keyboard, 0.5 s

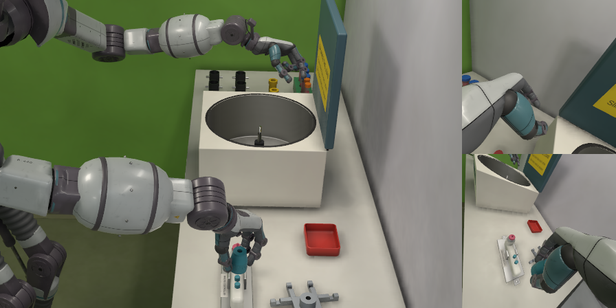R 43 1020 1198, 0 100 1, 73 -1 68, 30, tips 22 29 153, 30 78 154, 6 80 155. L 238 978 2079, 46 61 -65, -81 0 -58, 24, tips 21 -27 153, 22 -89 155, 9 -54 93. Base. Camera 1215, 1 53 85, 100 -3 0

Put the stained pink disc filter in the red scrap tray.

R> x15 L> a49 r26 s97 k1 l1 x1
